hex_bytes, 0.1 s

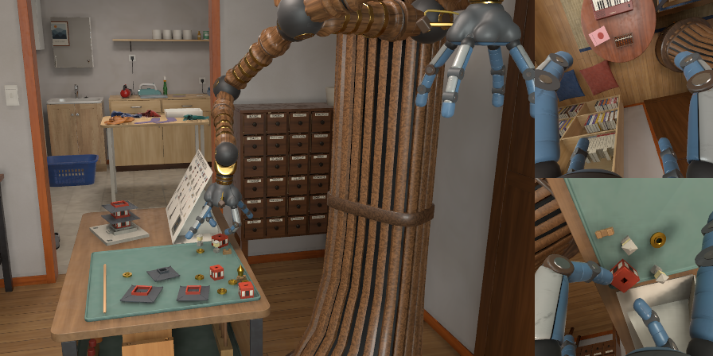R -163 653 1778, -10 99 10, -72 -14 68, 52, tips 0 -36 166, 144 0 160, 0 36 165, -146 0 157. L 393 114 1006, 0 100 0, -72 0 70, 195, tips 0 110 179, 110 0 179, 0 -110 179, -110 0 179. Base. Camera 721, 0 25 97, 100 -1 0

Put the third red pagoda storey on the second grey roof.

8027F385880281E805BB3800800800800800800800800800800800800800800800800800800000800800800800800800800800800800800800800800800
